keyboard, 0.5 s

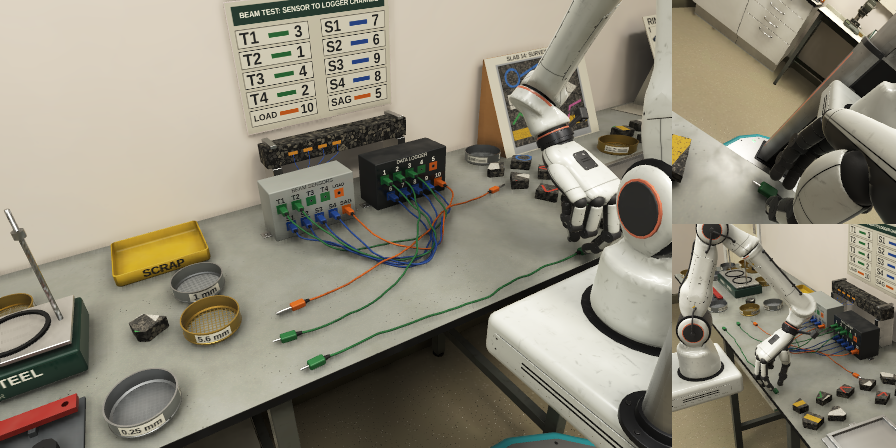R 449 502 768, 2 100 1, 44 0 -90, 19, tips 21 46 177, 33 87 178, 9 87 178, -14 57 94, -31 55 85. Base. Camera 539, -4 49 87, 100 9 0

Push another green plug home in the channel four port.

> d2 f17 w2
